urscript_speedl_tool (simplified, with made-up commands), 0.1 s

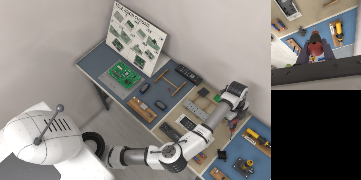R 343 1090 414, 14 97 -21, 82 1 58, 31. Base. Camera 1282, -9 87 49, 99 10 0

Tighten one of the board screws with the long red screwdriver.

speedl(in_tool([0.173, -0.089, -0.128, -0.03, 0.08, -0.50]), a=5)
rq_move(205)
set_base([0.000, 0.000, 0.00])
